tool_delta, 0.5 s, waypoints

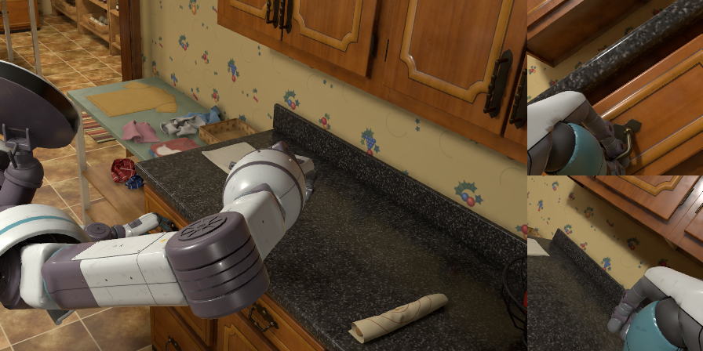R 123 748 1273, 15 95 28, 45 -32 84, 27, tips 21 34 153, 29 82 154, 6 81 155. L -254 1208 1760, 61 67 43, -55 74 -38, 0, tips 22 -52 152, 33 -62 153, 6 -59 152. Base. Camera 1957, 3 47 88, 100 -6 0

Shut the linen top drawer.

R500499499500500500500t500500500i500500500m500501500 L501490503500500500501t504472488i495517492m501503498 B500500500
